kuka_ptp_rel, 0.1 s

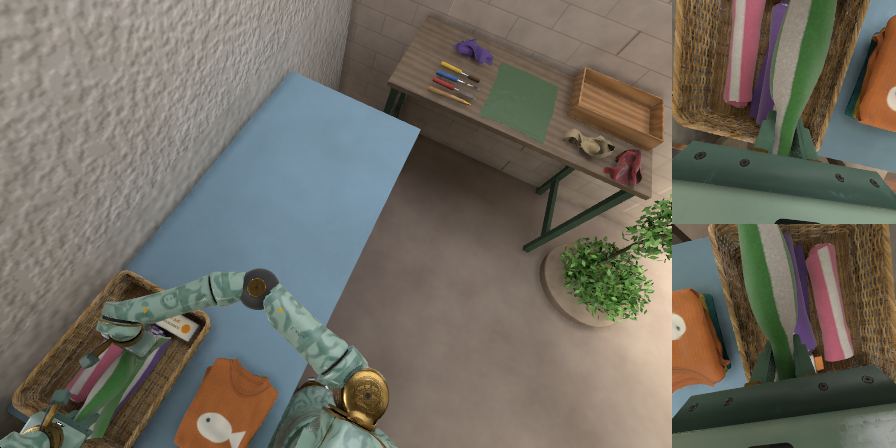R joints 107 22 -100 68 -95 83 -72, 621 -86 191, 7 31 -95, 100 -1 8, 22. L joints 108 18 -101 65 -98 86 -71, 623 75 193, 8 -23 -97, -100 0 -8, 21. Torso joints 276. Base. Camera 226 -206 1148, 9 -43 -90, -90 -43 12

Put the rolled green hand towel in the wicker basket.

R: PTP_REL {A1 -0.85, A2 -0.93, A3 -0.20, A4 -1.73, A5 -0.48, A6 -1.01, A7 -0.28}
R: GRIP(18.2)
L: PTP_REL {A1 -0.84, A2 -0.96, A3 -0.25, A4 -1.85, A5 -0.46, A6 -0.95, A7 -0.58}
L: GRIP(19.2)
